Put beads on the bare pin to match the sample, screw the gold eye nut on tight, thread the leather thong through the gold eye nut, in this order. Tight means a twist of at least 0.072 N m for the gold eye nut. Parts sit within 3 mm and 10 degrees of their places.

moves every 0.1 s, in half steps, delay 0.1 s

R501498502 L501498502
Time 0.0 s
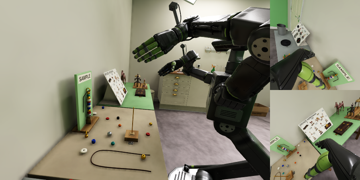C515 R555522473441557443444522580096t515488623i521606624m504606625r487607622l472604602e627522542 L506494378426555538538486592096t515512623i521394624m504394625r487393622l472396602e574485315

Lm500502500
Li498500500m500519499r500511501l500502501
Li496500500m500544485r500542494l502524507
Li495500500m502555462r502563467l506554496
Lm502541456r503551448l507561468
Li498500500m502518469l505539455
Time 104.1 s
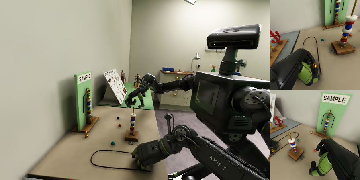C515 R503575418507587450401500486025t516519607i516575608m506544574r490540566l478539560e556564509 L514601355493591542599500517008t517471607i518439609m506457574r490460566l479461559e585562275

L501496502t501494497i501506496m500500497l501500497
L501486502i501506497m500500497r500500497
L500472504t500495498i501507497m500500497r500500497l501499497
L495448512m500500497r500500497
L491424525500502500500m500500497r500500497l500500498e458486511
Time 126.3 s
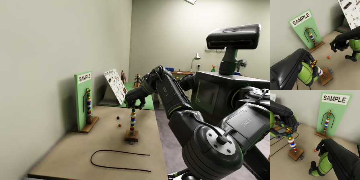C515 R503575419507587450401500486025t516519607i516575608m506544574r490540566l478539560e556564509 L501561388501598522596505473000t518465605i519446607m507456566r490458559l478459554e543546303

Lm500499498
Lt500496498i501504499m500499498r500499498
Lt500496498l500500499
Lt500496498i500504498
Lt500497499i500503499
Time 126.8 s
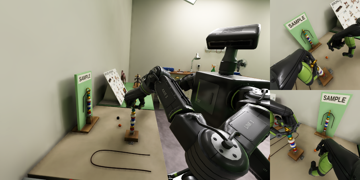C515 R503575419507587450401500486025t516519607i516575608m506544574r490540566l478539560e556564509 L501561388502598522594505467000t518462605i520450606m507455563r490457556l478458551e544546302

L502498499499500498500t500498500i500501500r499500500
L502498499495500496500t499499500m500501502r500501501l501501501
L503498501490500494500t499498500i500502500m500501503r500501502l501501502
L504498503486500499500r500501502
L504496503480500504500t500497499i500502499m500500502r500500502l500500502
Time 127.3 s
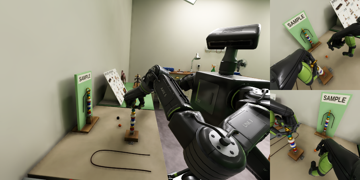C515 R503575419507587450401500486025t516519607i516575608m506544574r490540566l478539560e556564509 L502561388505598519594501467000t518463606i520450607m507456564r490458557l478459552e543545303

L503496501477500508500i500503498l500500501
L503496501478500510500t501496498i501503498e486470524
L503494501480500509500m500500499r500500499l500500499
L503492501483500507500t500495498i501504497r500500498
L503490501490500503500l500499498
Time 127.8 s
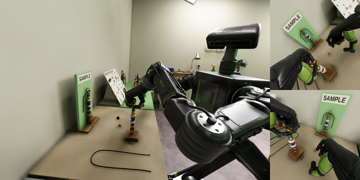C515 R503574419507587450401500486025t516519607i516575608m506544574r490540566l478539560e556563509 L502560388499600499594501467000t518462606i520451607m507455565r490458559l478459553e539538309

L502486499t500496499i500503498
L501486497t500497499m500500501l501500500
L500488496r500500501
L494488494t500496498i501504498
L486486492m499500500r500499500
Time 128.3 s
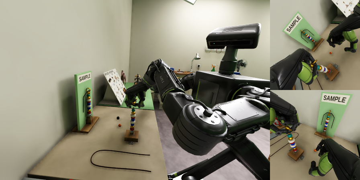C515 R503575419507587450401500486025t516519607i516575608m506544574r490540566l478539560e556563509 L501558388498600495594500467000t518461606i520451607m507455564r490458557l479459552e538536311

L473486487t500495498m500500499l500500499
L462490484i500504497r499499499
L451496481
L443500479
L440504478
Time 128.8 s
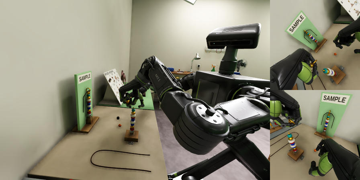C515 R503575419507587450401500486025t516519607i516575608m506544574r490540566l478539560e556563509 L493556384498600495594500467000t517461606i519451607m507455563r490457557l478459551e538535310

L440508478498498501500t501494497i501505496r500500499l500499500
L442512477498494501500i501506496
L443518479501492502500t501493496
L446528479501490502500t500495498i500505497
L450536479501486502500t500497499i499500499
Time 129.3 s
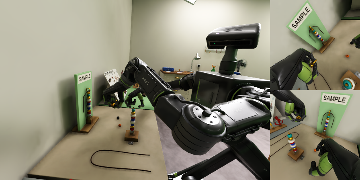C515 R503575419507587450401500486025t516519607i516575608m506544574r490540566l478539560e556563509 L477559379499600495595500470000t518460606i521452607m507455563r490457556l478458551e537536311

L454538482501482502500t500498499i499499499m500501503r500501502l501501502e495508512
L452540483500482500500i500500499r500501503
L454540482498482501500t501497498i500502498m500501504r500501503l501501503
L455542484499482503500t501495497i501507496m500500501r500500501l500500501
L459546483501480502500m500499499r500500498l500500499
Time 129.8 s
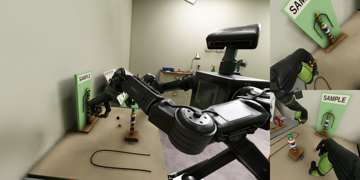C515 R503575419507587450401500486025t516519607i516575608m506544574r490540566l478539560e556564509 L463570373500600495599500485000t518460607i519450608m507456565r490458559l478459553e536540315

L465548485501480502500r500499497
L474550489501480502500i499505497l500499498
L483556493500480500500t500497498i499503497
L491560496498480501500m500501501r500500501l501500500
L498560496498480501500i499503498m500501502r500501502l501501501
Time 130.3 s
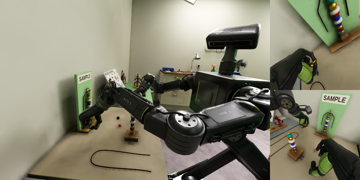C515 R503575419507587450401500486025t516519607i516575608m506544574r490540566l478539560e556564509 L454584370501600495600500503000t518460606i522452608m507455564r490457557l478458552e535545321

L502556499501484502500l501501502
L504550498501486502500i499504497e501520511
L504538498500490500500t501496498
L502526499500494500500t501495497i501505496m500500499r500499499l500499499
L502516499r500499498
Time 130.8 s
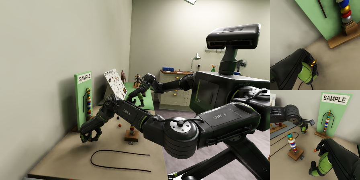C515 R503575419507587450401500486025t516519607i516575608m506544574r490540566l478539560e556563509 L454598370501600495598500518000t517460607i519452608m507456565r490458559l479459553e535552325

L502508499l500499498
hold
Lr500500499
Lm500499500
hold
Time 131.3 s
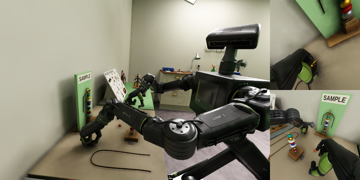C515 R503575419507587450401500486025t516519607i516575608m506544574r490540566l478539560e556563509 L454601370501600495598500519000t517460607i520452608m507456564r490457557l478458551e535553325

hold
hold
hold
L504500498514500504500
L504502498526500506500
L503504496532500508500
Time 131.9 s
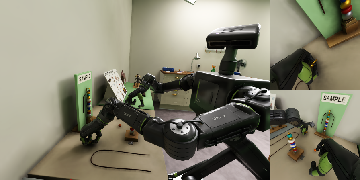C515 R503575419507587450401500486025t516519607i516575608m506544574r490540566l478539560e556563509 L454601370499600501598501519000t517460607i520452608m507455563r490457557l478458551e537555322

L501500497533500510500
L502500499533500510500
L502500499534502509500
L504502498532502508500
L504502498532502508500t501494497m500500499
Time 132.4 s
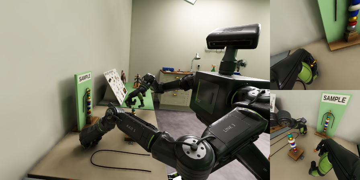C515 R503575419507587450401500486025t516519607i516575608m506544574r490540566l478539560e556563509 L453601371491596527598503519000t517460606i520451608m507455563r490457557l478458551e542560314

L502502499532502508500t501493497i501506496e522520474
L502502499532502508500t501493496
L503504501532502508500
L503504501530502509500t500496498i499501498m500501502r500500501l501501501
L503502501519500506500m500501503r500501502l501501502
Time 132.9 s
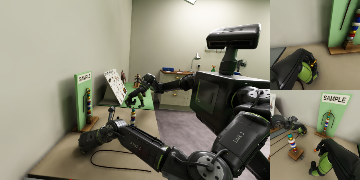C515 R503575419507587450401500486025t516519607i516575608m506544574r490540566l478539560e556564509 L453601372485583554598506519000t517460606i521451607m507455562r490457557l478458551e548566307

Lt501495498i500503498m500501503
Lt502494497i502507496m500500501r499500500l500500501
Lr500499499l500499499
Lm500500499r500499498
L503504501502502499500
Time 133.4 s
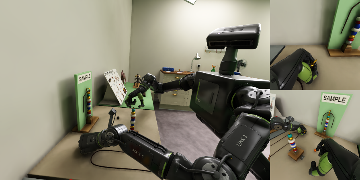C515 R503575419507587450401500486025t516519607i516575608m506544574r490540566l478539560e556564509 L453600372482578560598508519000t517460607i519451608m507455564r490458558l479459552e550568306

hold
Lt501497498i500501498
Lm500500503r500501502l500501502
Lm500501504r500501503l500501503
Lt501494497i501504497
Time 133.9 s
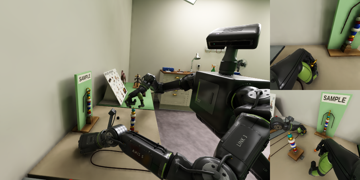C515 R503575419507587450401500486025t516519607i516575608m506544574r490540566l478539560e556564509 L453600372483578561598507519000t517460607i519450608m507455564r490457557l479459551e550568306

L501504502497500495500t501493496i502508495m499500500r500500499l500499500
L501502502493500492500m500499499l500499499
L501502502493500490500m500499498r500499498l500499498
L502502499493500492500t501494496
L503502496495500496500t501499499i501501498m500500502r500500501l500500501
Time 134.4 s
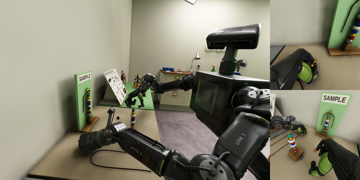C515 R503575419507587450401500486025t516519607i516575608m506544574r490540566l478539560e556564509 L453601372486581558598504519000t517460607i519450608m507455564r490458558l479459552e549567307

L504502491t500508500i499489500m500502507l500501503
L502500487t499514500i497481500m500501509r500501505l500501505
L502500487t499513499i498482500m500501505r500501504l500501504
L502500487t499512501i498488499m499500506r499501504l500501503
L504500486t499510501i499496500r499501504l500501504
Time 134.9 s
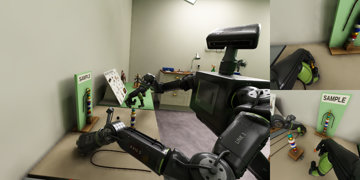C515 R503575419507587450401500486025t516519607i516575608m506544574r490540566l478539560e556564509 L453601370488582556598502519011t518471606i517434608m507456571r490459561l478460556e548566306

L502500487499500498500m500500503r500501505l500501504
L502500487i500501500l501500505
L501500490497500499500t498502499r500500501l501500503
L502500492t498500499l501500502
L502500495t498499499
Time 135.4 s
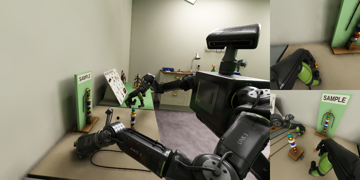C515 R503575419507587450401500486025t516519607i516575608m506544574r490540566l478539560e556564509 L453601367488583555598501519022t518480606i517430608m506457575r490460567l479461562e549565305

Lt499498499
Lt500497499
Lt500497499
Lt500497501l500500499
hold
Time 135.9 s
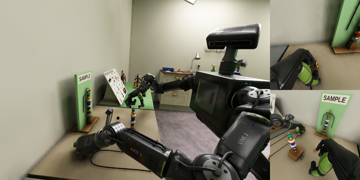C515 R503575419507587450401500486025t516519607i516575608m506544574r490540566l478539560e556564509 L453601366488583555598502519019t517477605i517430607m506457575r490460567l479461562e549565305

Ll500501499
Lt500499501l500500498
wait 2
L501498502487504498500t500500501
L502498504473508496500
L502496504469510497500
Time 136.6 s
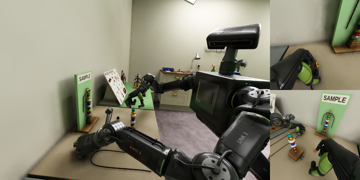C515 R503575418507587450401500486025t516519607i516575608m506544574r490540566l478539560e556564509 L454601366491586550599501517017t518475606i517430607m506457575r490460566l479461560e548564305

L502496504469510497500
L502496504469510497500t499500500e474472523
L502496504467510498500
L502496504467510498500t498501500
L503496505468510499500t499501500
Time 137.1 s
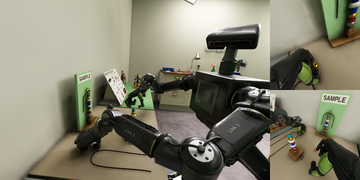C515 R503575419507587450401500486025t516519607i516575608m506544574r490540566l478539560e556564509 L454601366498597522600501507016t517475607i517430607m506457575r490460566l479461560e542558310

L502496504470510498500
L502496504470510500500
L503496501482506501500t501500500
L503496501493502499500
hold
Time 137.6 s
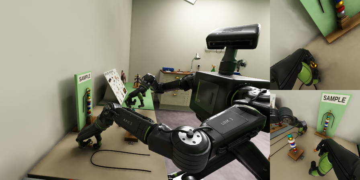C515 R503575419507587450401500486025t516519607i516575608m506544574r490540566l478539560e556564509 L454601366500600500600500500017t517476607i517430607m506457575r490460566l479461560e538554316

L502498499
hold
L502498499
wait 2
L502500499t500495500i500505500
L502502499
hold
Li500505501
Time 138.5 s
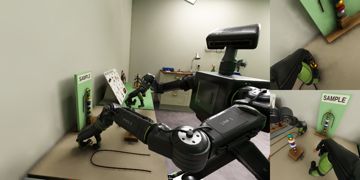C515 R503575419507587450401500486025t516519607i516575608m506544574r490540566l478539560e556564509 L454601366500600500600500500012t517473607i517434607m506457575r490460566l479461560e538554316

Lt500499500
Lt500498500i500505500
Lt501497500i501505500
Lt501496500i501505500
Lt500496500i500505500
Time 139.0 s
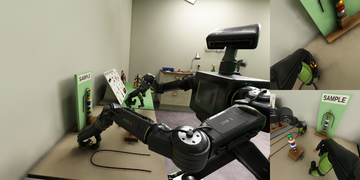C515 R503575419507587450401500486025t516519607i516575608m506544574r490540566l478539560e556564509 L454601366500600500600500500006t517469607i518440608m506457575r490460566l479461560e538554316

L502498499t500500499i500501499
Lt500498498i500503498m500500498r500500498l500500499
Lt501496497i501504497m500500497r500500497l501500497
Lt500498499i500502499m500500497
Lt500498499i501503499m500500497r500500497l501500497
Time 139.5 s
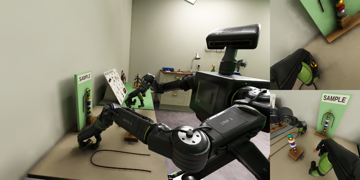C515 R503575419507587450401500486025t516519607i516575608m506544574r490540566l478539560e556564509 L454601366500600500600500500003t518467606i518442607m507457573r490460565l479461558e538554317

L502496499t500499500m500500497r500500497
L504486498t500498500i500502500m500500497l500499498
L507472501t500496501i500503501m500500504r500500504l500500504
L519452506
L536434512t499496501i500503501e502470478
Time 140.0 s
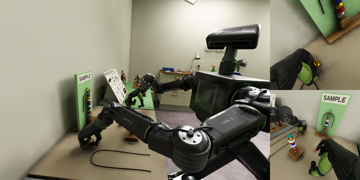C515 R503575419507587450401500486025t516519607i516575608m506544574r490540566l478539560e556564509 L455599366500600500600500500000t518464605i519446607m507457570r490460562l479461556e538553316

L555422518t500497500e504464473
L550440516498500501500t500496500
L525472509t500500499
Lt500498498i500503498r500500499l500500499
L500500500502500499500m500500497r500500498l500500498
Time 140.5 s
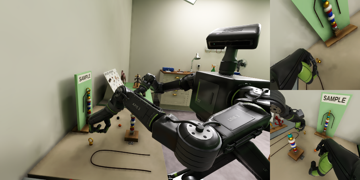C515 R504574419507587450401500486025t516519607i516575608m506544574r490540566l478539560e556564509 L464585370499600499600501500000t518460607i519448608m507457574r490460566l479461560e539546311

Lt501497499i501504498r500500497l500500497
Lt500498500i500503499m500500497r500500497
L499498498t500499500i500501500
L490502499500498500500t500506501i499492501m500500501r500500501l501500501
L481508499500494500500t499514500i498483500m499500502r500500502
